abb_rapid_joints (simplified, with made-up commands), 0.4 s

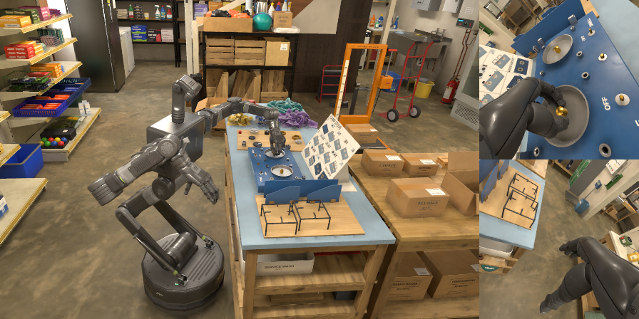R joints 122 86 -77 111 -84 90 -162, 391 -401 243, 0 0 -100, 99 17 0, 96, tips 15 -12 123, 21 106 124, 4 106 125, -13 107 122, -28 104 102. L joints 87 87 -75 111 104 -62 -20, 422 362 69, -1 1 -100, -74 67 1, 20, tips 15 -30 124, 24 -65 125, 6 -64 125, -10 -40 61, -21 -39 56. Torso joints 237. Base. Camera 919 -1264 962, -35 80 -49, 91 42 3
T_ROB_R: MoveAbsJ [122.1,85.5,-77.2,111.5,-84.3,90.4,-161.6], v10, fine, tool0;
T_ROB_R: g_MoveTo 96.0;
T_ROB_R: Set_thumb [15.0,-12.0,123.1];
T_ROB_R: Set_index [21.1,105.6,124.2];
T_ROB_R: Set_middle [4.0,106.3,125.3];
T_ROB_R: Set_ring [-12.5,106.7,121.6];
T_ROB_R: Set_little [-28.1,104.4,102.2];
T_ROB_L: MoveAbsJ [86.6,86.7,-74.7,111.3,103.7,-61.8,-19.8], v10, fine, tool0;
T_ROB_L: g_MoveTo 19.9;
T_ROB_L: Set_thumb [15.3,-29.8,124.0];
T_ROB_L: Set_index [23.5,-64.7,125.1];
T_ROB_L: Set_middle [5.7,-64.5,124.8];
T_ROB_L: Set_ring [-9.6,-39.7,60.7];
T_ROB_L: Set_little [-21.0,-39.1,55.7];
Set_torso [236.5];
Set_base [0.0,0.0,0.0];

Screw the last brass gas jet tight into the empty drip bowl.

T_ROB_L: MoveAbsJ [85.3,86.8,-72.9,126.9,67.9,-69.2,46.0], v200, fine, tool0;
T_ROB_L: g_MoveTo 21.2;
T_ROB_L: Set_thumb [15.0,-29.8,124.4];
T_ROB_L: Set_index [23.5,-64.5,125.1];
T_ROB_L: Set_middle [6.6,-65.3,124.8];
T_ROB_L: Set_ring [-9.9,-39.8,65.9];
T_ROB_L: Set_little [-21.1,-39.0,59.9];
Set_base [0.0,-0.1,0.0];
